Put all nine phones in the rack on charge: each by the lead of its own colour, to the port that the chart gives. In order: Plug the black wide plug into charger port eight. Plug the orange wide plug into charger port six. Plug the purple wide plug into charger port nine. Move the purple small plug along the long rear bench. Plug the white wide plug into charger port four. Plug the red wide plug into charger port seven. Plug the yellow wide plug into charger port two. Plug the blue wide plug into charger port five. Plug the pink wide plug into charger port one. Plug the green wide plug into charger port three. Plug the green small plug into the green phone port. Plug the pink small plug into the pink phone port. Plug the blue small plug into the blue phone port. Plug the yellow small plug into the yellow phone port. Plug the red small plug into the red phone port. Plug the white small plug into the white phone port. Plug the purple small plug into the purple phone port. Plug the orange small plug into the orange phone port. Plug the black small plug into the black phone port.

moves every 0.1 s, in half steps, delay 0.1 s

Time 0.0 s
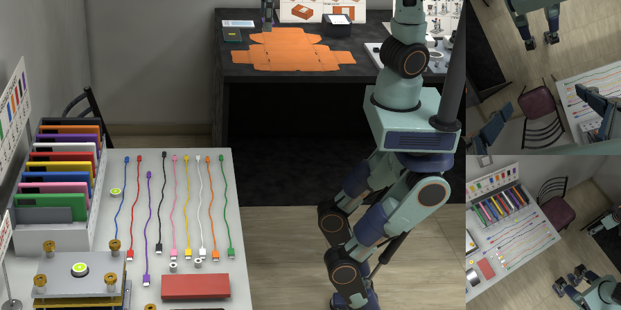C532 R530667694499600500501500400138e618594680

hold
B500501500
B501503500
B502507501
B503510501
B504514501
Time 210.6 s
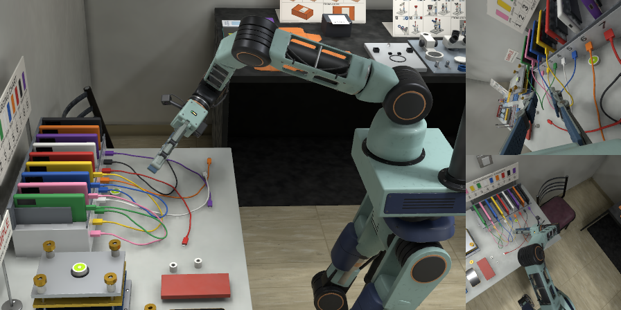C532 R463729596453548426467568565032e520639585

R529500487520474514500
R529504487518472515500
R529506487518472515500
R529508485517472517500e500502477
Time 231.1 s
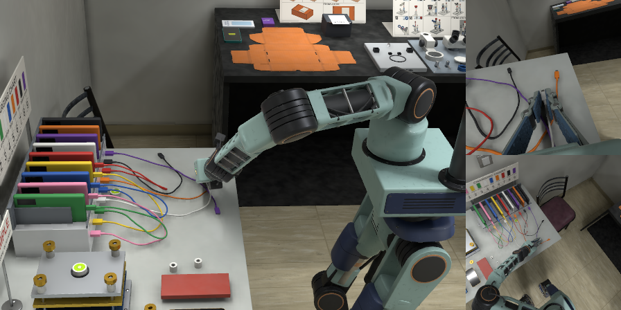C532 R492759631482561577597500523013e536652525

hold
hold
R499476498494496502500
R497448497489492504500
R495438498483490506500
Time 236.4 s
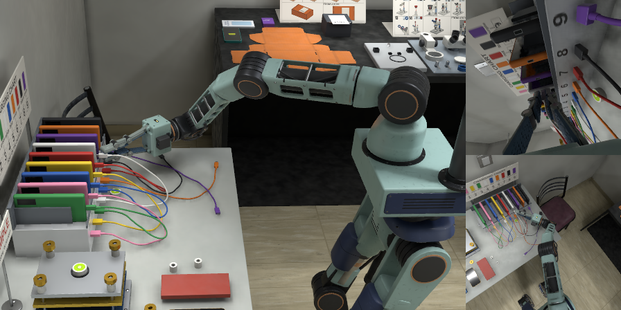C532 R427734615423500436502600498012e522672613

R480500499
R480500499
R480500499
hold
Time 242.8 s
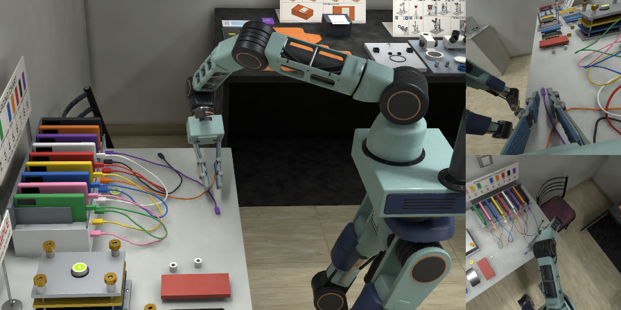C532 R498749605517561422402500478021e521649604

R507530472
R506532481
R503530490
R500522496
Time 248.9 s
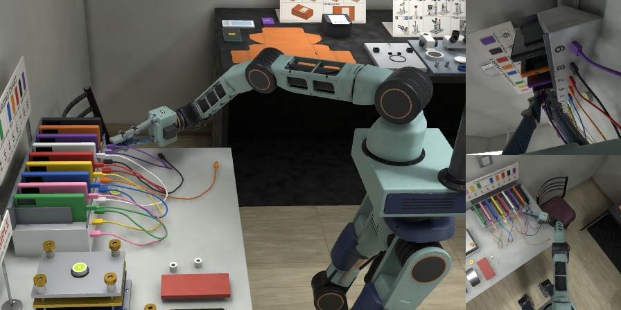C532 R431734628426500433501600500012e531676629

hold
R488502502
R481502505499500498500
R484500502
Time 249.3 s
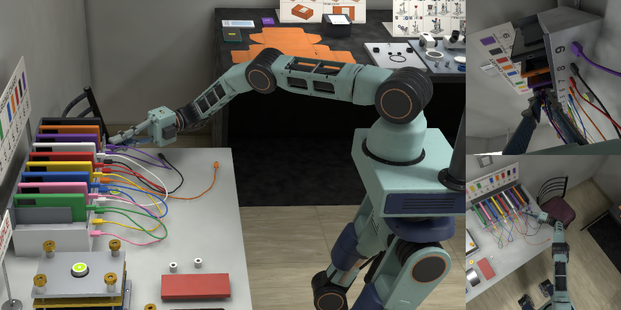C532 R430734628426500433501600500012e531677629

R490496497
R493496494
R493498494
R495502498
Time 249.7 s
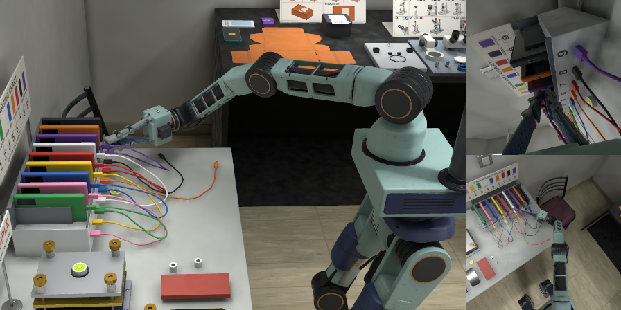C532 R427734628426501433502600499012e531678629

R497504499
R496504500
R494502500
R487500500500500500500
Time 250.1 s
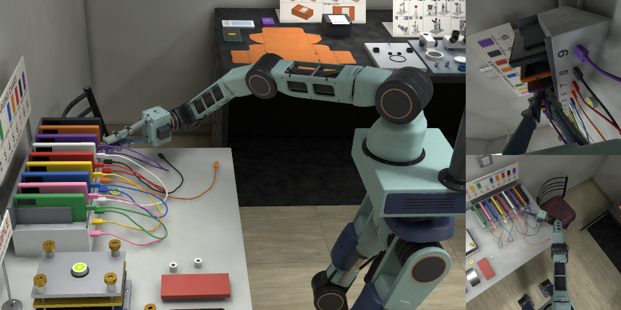C532 R427734627426500433501600499012e531679629

R483500500
R478502499
R480502499
R485502499
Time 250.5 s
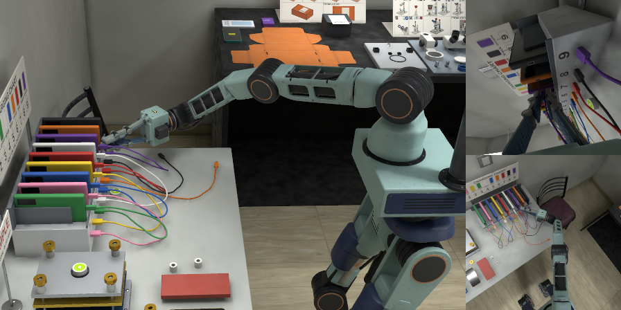C532 R425734627427500432501600499012e532684629

hold
R493502498
R499502498
R499502498e490484491
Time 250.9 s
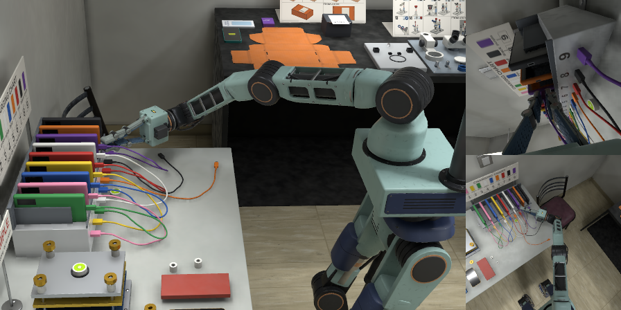C532 R425734627426500432501600499012e531682629

hold
hold
hold
R499502498500500500512
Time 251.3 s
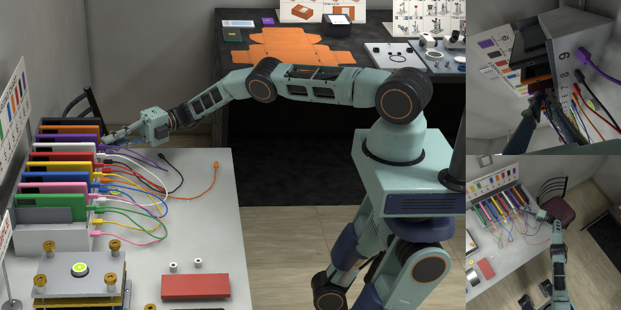C532 R425734627426500433501600499012e531682628

hold
hold
hold
R514498514502500499508
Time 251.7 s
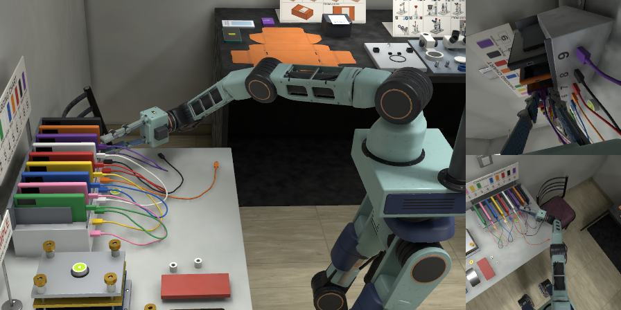C532 R425734627426500433501600499024e531682628

R540494534505498502500
R552492543510496505500
R543490535517492506500
R530490523525490510500
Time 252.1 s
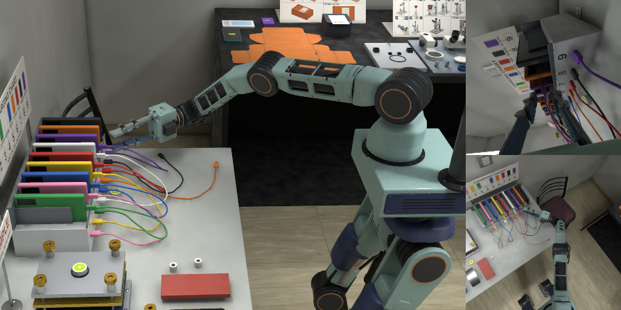C532 R433733634427502432499600505032e533677632

R522490513530488512500
R516490509533488513500
R513488506533486513500
R512486504533486513500
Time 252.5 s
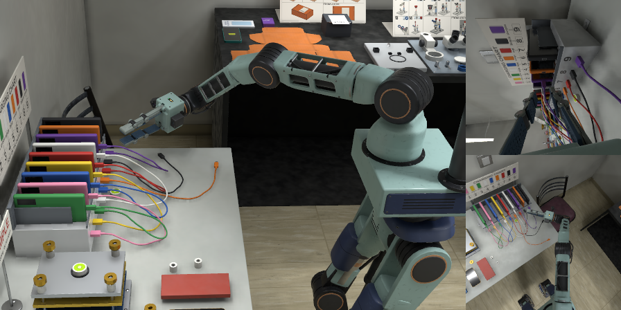C532 R437731637432512428488596527032e533672633

R512486504533488513500e490470489
R511486502533488513500
R513486501533488513500
R513486501533488513500
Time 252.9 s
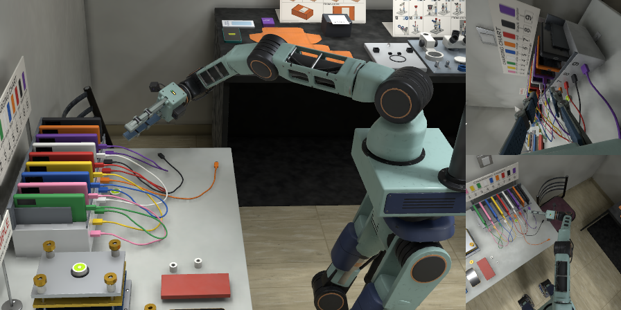C532 R440728638437522426477586545032e531666631

R512484504533488513500
R511484502532486512500
R513484500532486512500
R513484500533488513500
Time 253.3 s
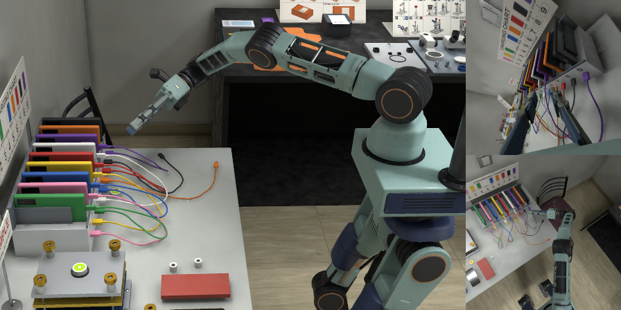C532 R443725638441534427464570562032e529657628

R513484500533488513500e487460466
R511484500533486513500e489464466
R510484498533486513500
R511484500533488513500
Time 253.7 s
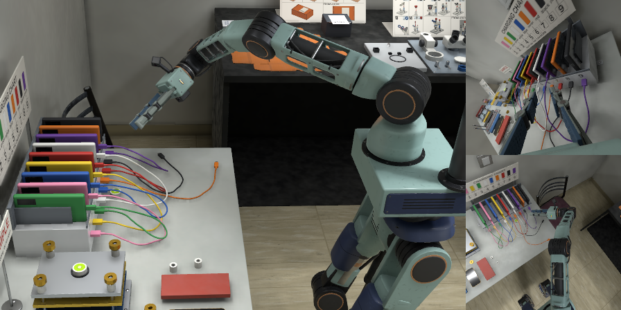C532 R445722638443546432452549573032e527648621

R513486500532488512500
R513484500533488513500
R512484498533486513500
R512484498532486512500
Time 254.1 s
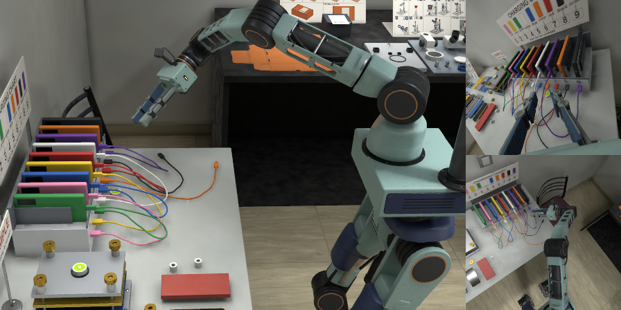C532 R448718638444557440440521577032e527636611

R513486500532488512500
R510490498525490510500e499474464
R504494499
R500500500503498501500
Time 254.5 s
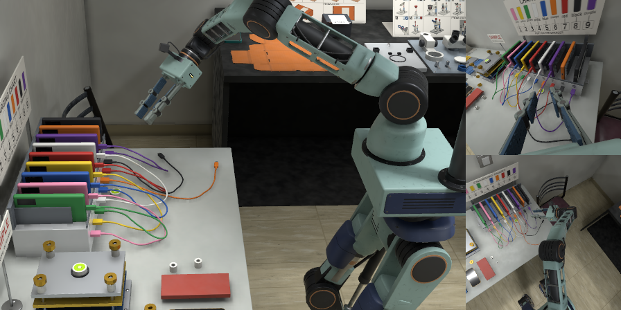C532 R451715638443564448433500574032e527630605

R501500502
hold
B500498500
B501493500
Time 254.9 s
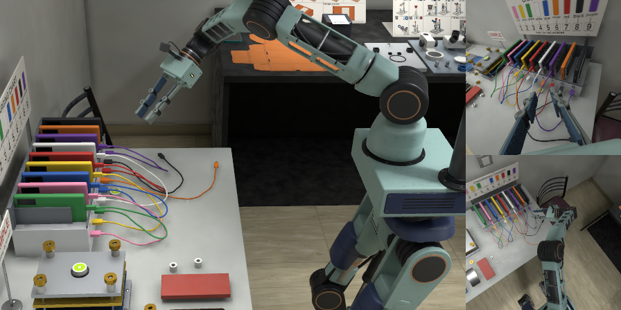C532 R451715638443564448433500574032e527630605

B502485500
B503478500
B504473500
B504469500
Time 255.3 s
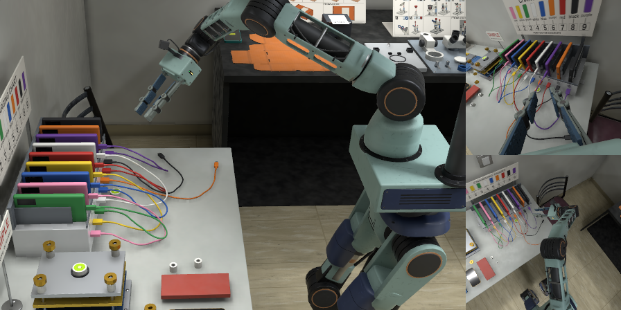C532 R449715643443564448433500574032e526630610

B504468500
B504468500
B504471500
B504475500
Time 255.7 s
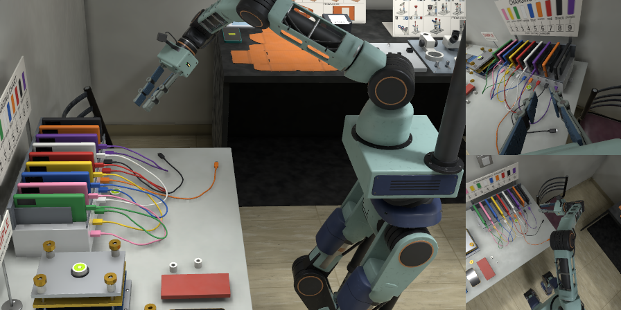C532 R447715657443564448433500574032e523630624

B503481500
B502489500
hold
hold
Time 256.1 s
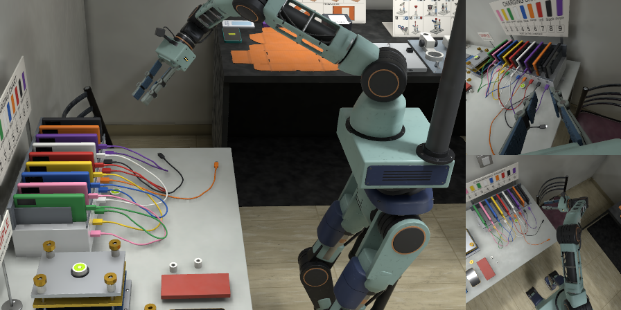C532 R444715666443564448433500574032e521630633

hold
hold
hold
hold
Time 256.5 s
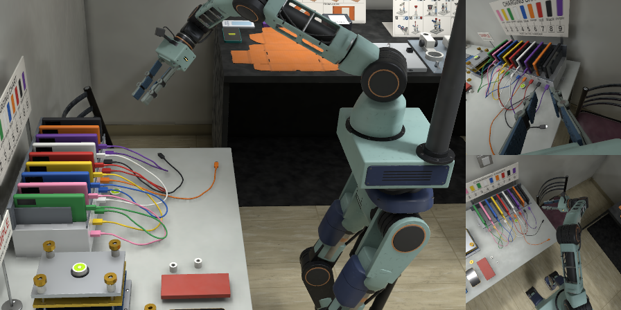C532 R444715665443564448433500574032e521630632

R512506493503514497500
R526512484505530492500
R532512477505536492500
R531514480505536492500
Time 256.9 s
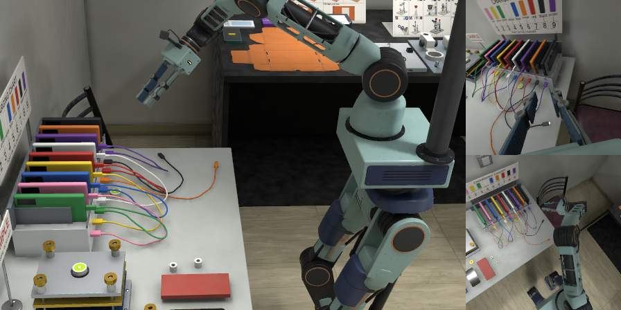C532 R448717663439567458444500583032e522625626

R530516484505536490500e515460431
R531514480504536488500e515466431
R531514480504536488500e519468435
R530514483503534490500e521470441
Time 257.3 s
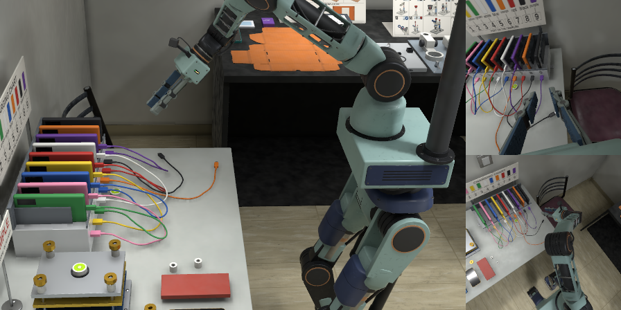C532 R455720659435573478469501595032e525615612

R530514483503536490500e523474442
R529514481500536489500e524476444
R531514480500536489500e523480447
R530514483501536491500e524482449
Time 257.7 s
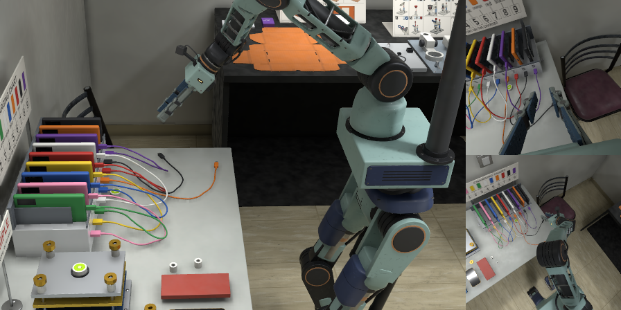C532 R462723655437577496495501600032e530609599

R530514483500536494500e524484450
R531512480500536494500e526486454
R531512480500536494500e525488457
R529512481498538494500e525490459
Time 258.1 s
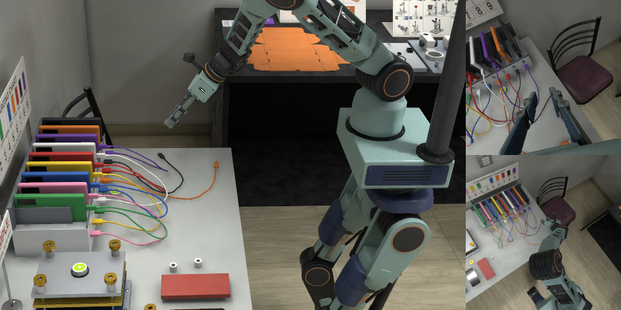C532 R469725651442580513523500597032e535606589

R529512481498536494500
R532512482499536496500
R532512482499538498500
R531512480499538498500
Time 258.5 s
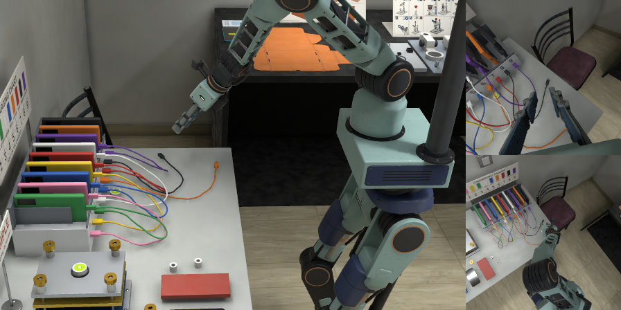C532 R476728647451582529552501585032e542604578

R528510479499536498500
R529508481499536498500
R532508482502538499500
R531510480502538499500
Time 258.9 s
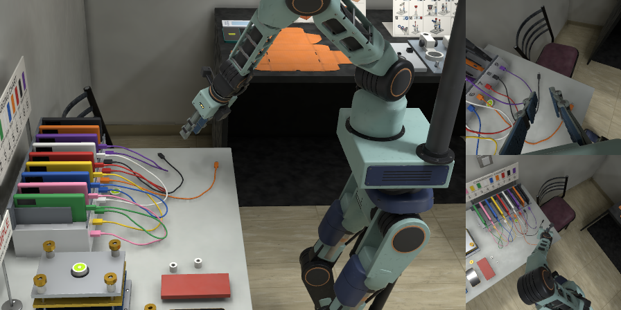C532 R482730643460582540571501570032e545603574

R531510480502536499500
R529508481503536501500
R531510480503536501500e504500494
R529512481503538501500e497496510
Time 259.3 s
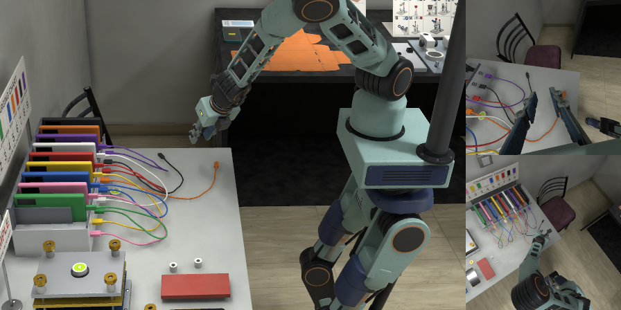C532 R489732638472581551588500548032e548605567

R525512487503538501500e491502510
R527516486504536500500e483506513
R523520487504534500500e476512515
R517526494504534500500e468520516
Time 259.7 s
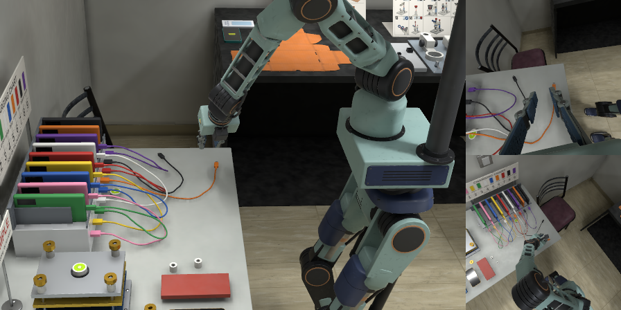C532 R495735635486579560598500522032e546605569

R514534497504532499500e461528516
R510536498502528499500e461528516
R506524500500516500500e477518513
Re492506507
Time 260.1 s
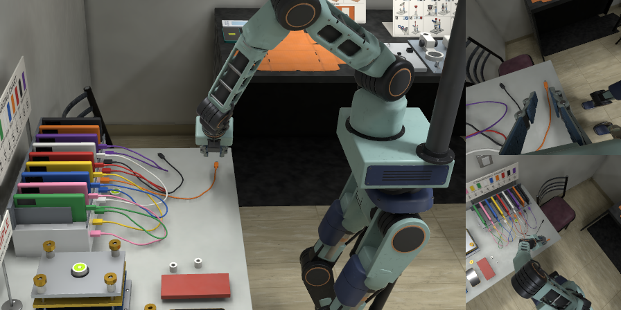C532 R498742634500578563600500500032e539610571

hold
hold
R502520529506500500489
R504540556513500500500
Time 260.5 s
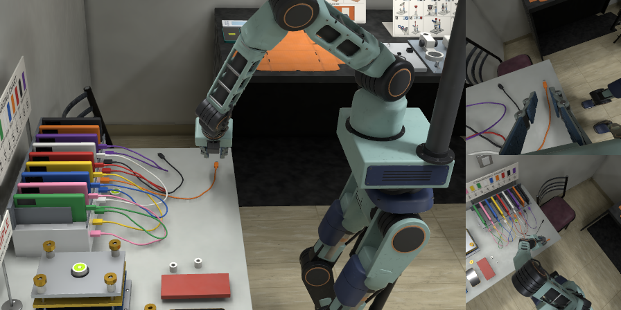C532 R498742635500577563600500499032e538611572

R501550555513500500500
R500546540511500500500
R502542527
R501538515503498501500
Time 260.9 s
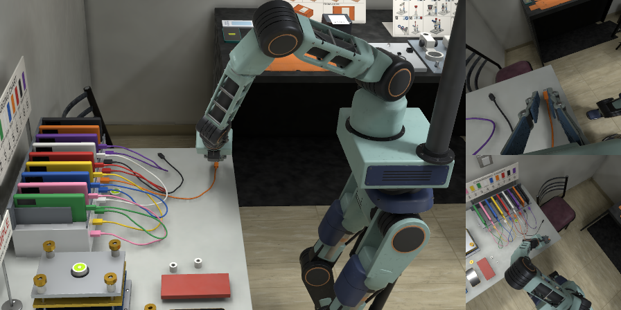C532 R498753646501572570600500499021e531624568

R501530508
R499524503
R500512500
hold
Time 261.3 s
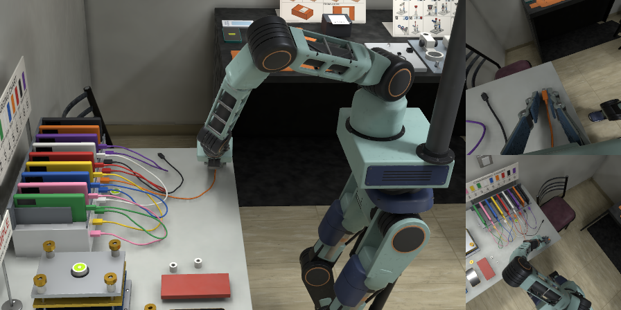C532 R498759647500571570600500499021e528632566

hold
R500502500500500500490
R500502500500500500490
R500502500500500500490
R500502500500500500485
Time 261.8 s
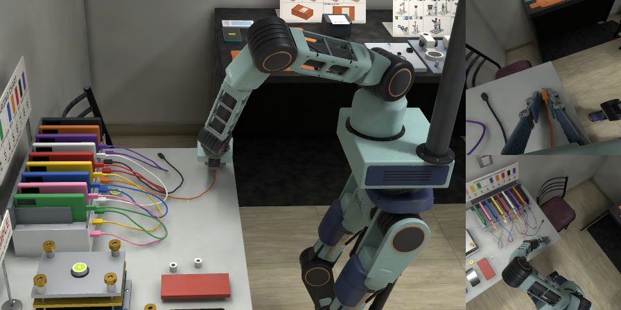C532 R499759647500571571600500499015e528632566

hold
hold
hold
hold
R500500500500500500510
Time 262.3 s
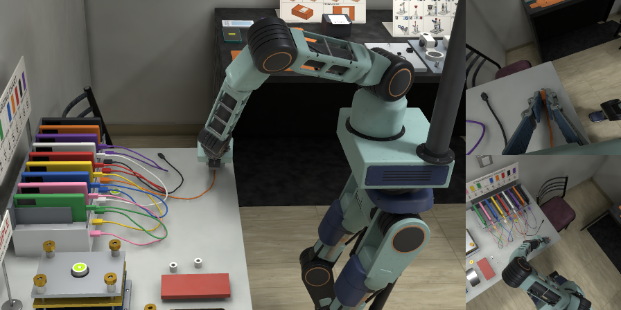C532 R499759647500571571600500499012e528633565

R500500500500500500509
hold
R500502500
R500504500
R500506500
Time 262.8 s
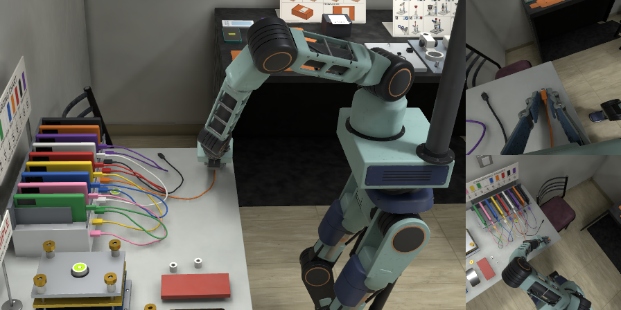C532 R498759647500571571600501500021e528633565

R500508500
hold
R500508500497500499490
R500508500497500499490
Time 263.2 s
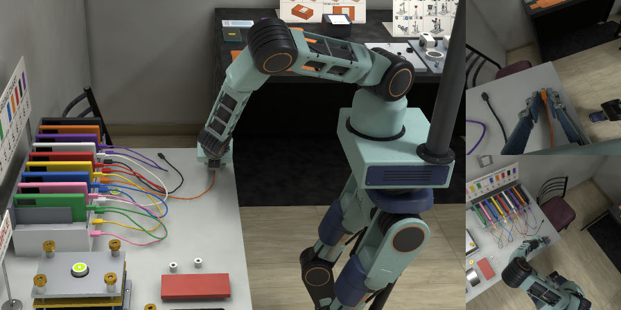C532 R498759647500570571600501499021e528633565

R500508500498500501491
R500506500500500500493
R500506500499500498494
R500506500499500498494
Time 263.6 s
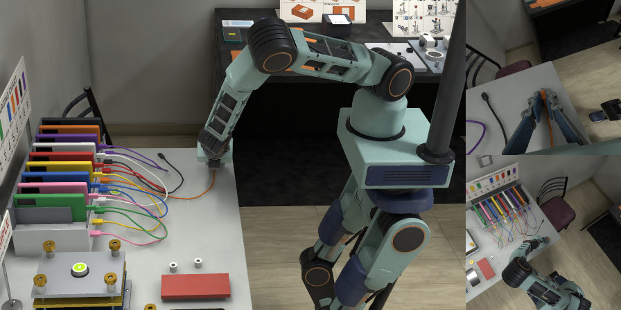C532 R498759647500571571600500499013e528633566

R500506500498500501500
hold
hold
hold
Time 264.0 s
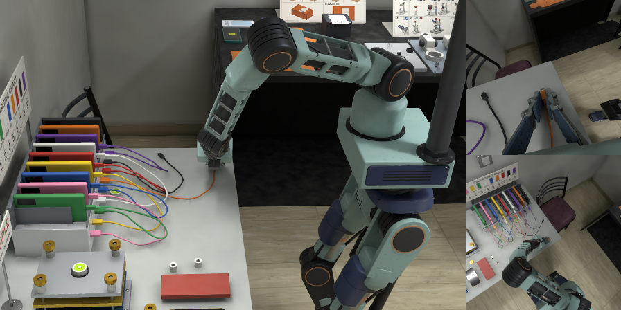C532 R498759647500571571600500499012e528633566

hold
R498478501496496501500
R496450500491492505500
R492436501487486511500
R487444500486482514500
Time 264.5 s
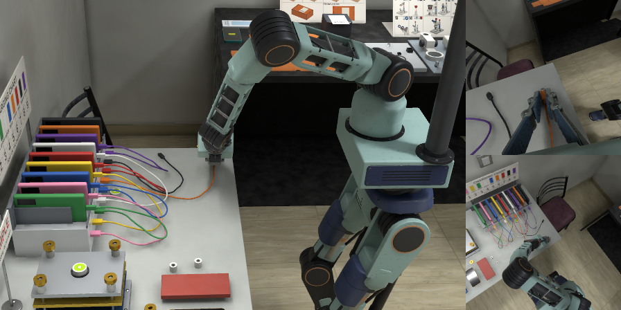C532 R498754647497573568600502502012e530626566

R480452497481478513500
R475458495480476514500
R468462495478474515500
R461464493478472515500
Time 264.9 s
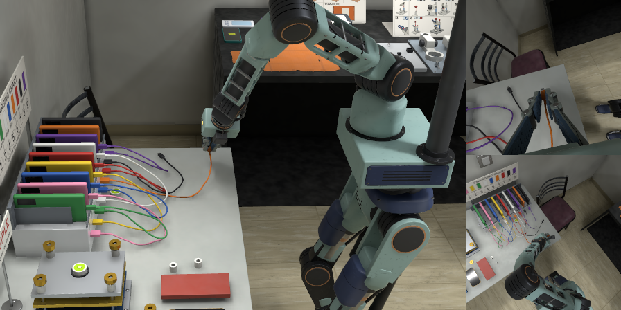C532 R494743647479580556598514517012e539615566

R457466493480472514500
R452468492481472513500
R450472491482470515500
R449476493484470519500
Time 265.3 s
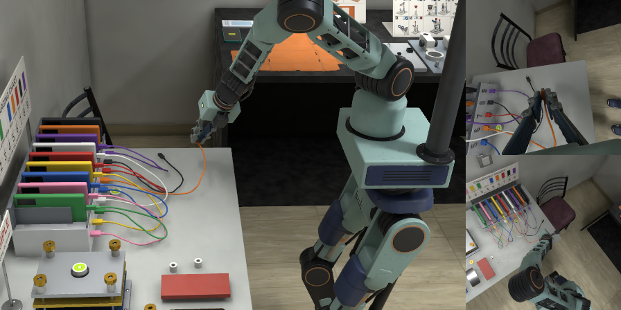C532 R485735645461585536590527534012e541610569

R450480493487472522500
R452482492488474524500
R455488493486476525500
R457492494484476525500
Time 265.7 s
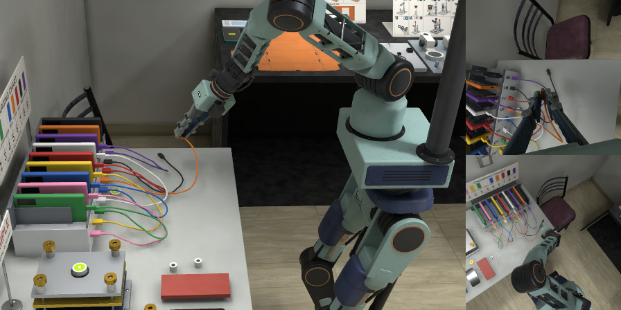C532 R474731643443580517576544548012e536613573

R460496496483476528500
R464498496483478528500
R466500495482478526500
R468502495479478525500e455544570
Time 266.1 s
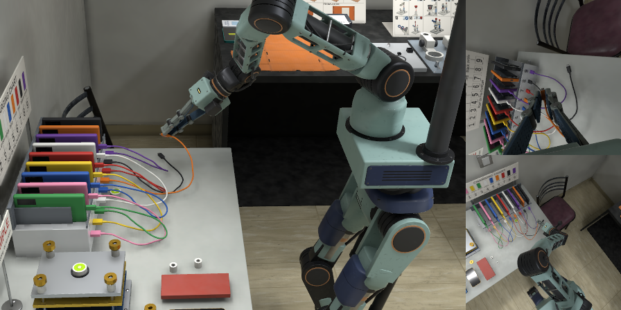C532 R465730642427569496557563553012e527619584

R469504497476480522500e459550575
R470504498476480522500e463552580
R471504498475478520500e469554582
R471504498473478520500e473554578
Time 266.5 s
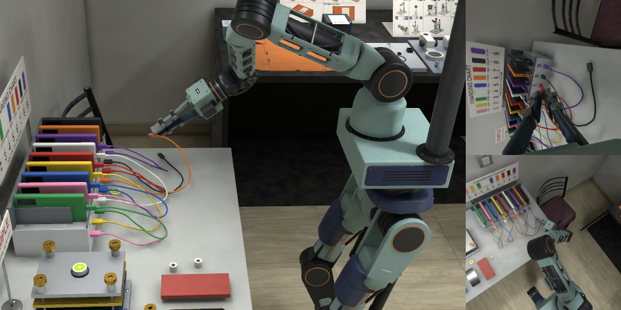C532 R458730641419553474537579548012e518629599

R472506500473480519500
R474506499472480517500
R474506499473480514500
R474508499473478512500e499554577
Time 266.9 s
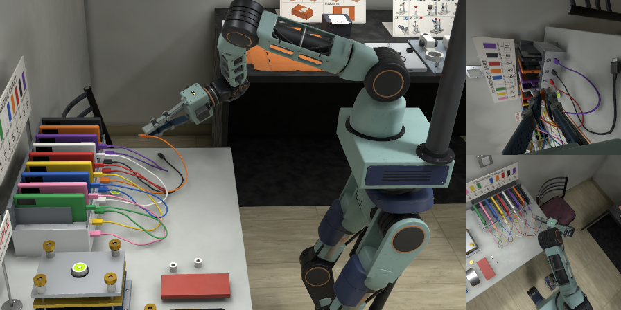C532 R452731641419534452518592535012e514641616

R476506498472478510500e505554583
R475506501472480510500e512554585
R472506500473480508500e517556579
R468506499477482506500e518560572
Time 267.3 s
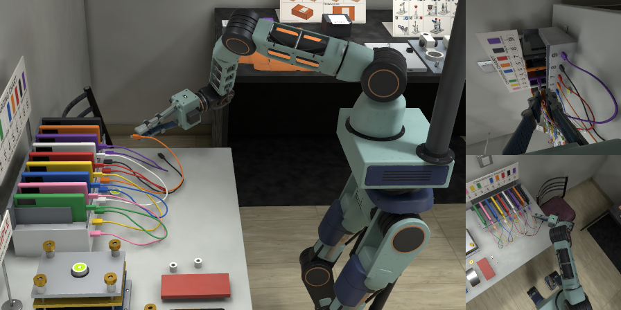C532 R446733640426515434505598517012e514653634

R463506499481486505500e519556557
R461506498486490503500
R458504496492494501500
R458504496
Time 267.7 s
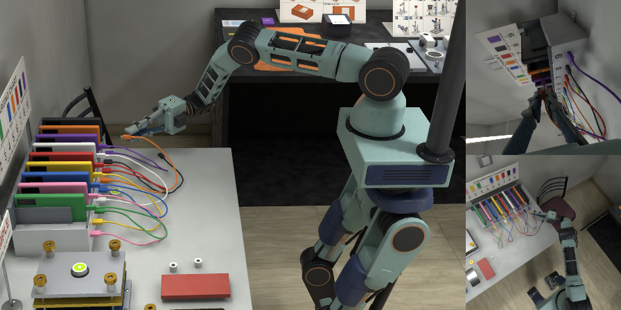C532 R439733640435501424499600501012e518666647

R461504498
R465504498
R478502498
hold
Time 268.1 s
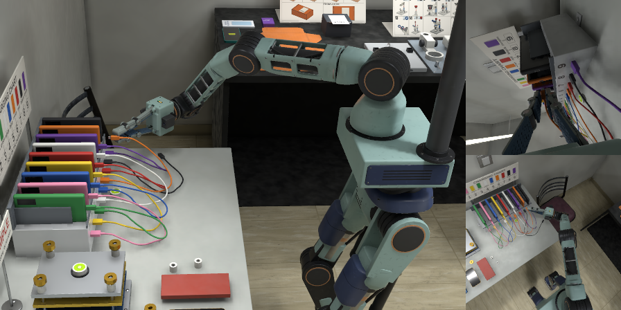C532 R430734639436500423499600500012e519673648

hold
hold
R488500502498498501500
R478498504497496499500
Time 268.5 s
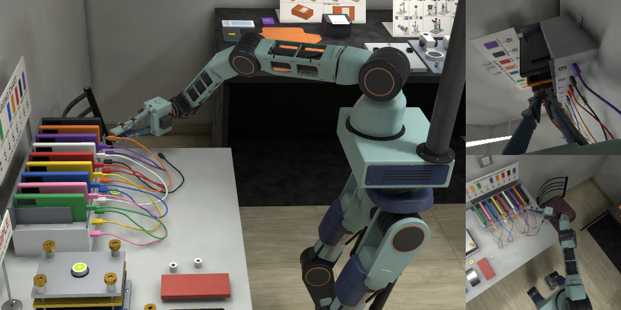C532 R429734639435500424500600500012e519673648

R481500501
R490498497
R495498493
R496498495
